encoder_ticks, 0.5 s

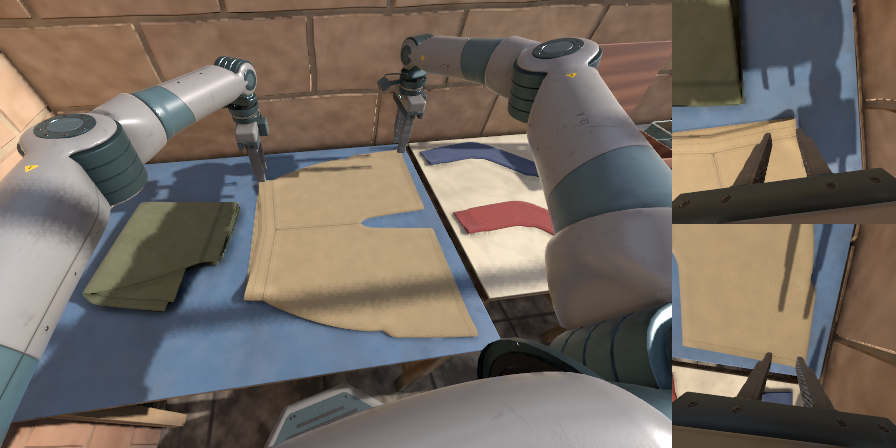R joints 96 38 -113 50 -74 79 -70, 763 -458 67, 0 0 -100, 98 -18 -1, 44. L joints 89 -3 -95 40 93 -86 -59, 772 -19 64, 0 0 -100, 98 -21 0, 44. Torso joints 646. Base. Head -19 50. Camera 130 -27 565, 60 -21 -77, -32 -95 0
3142,2481,765,2617,1209,2944,1251,44,3060,2016,963,2502,3107,1075,1372,44,646,0,0,2048,1833,2622

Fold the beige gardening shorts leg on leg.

3131,2477,766,2605,1207,2935,1243,44,3054,2008,963,2487,3102,1080,1365,44,646,0,0,2048,1833,2622
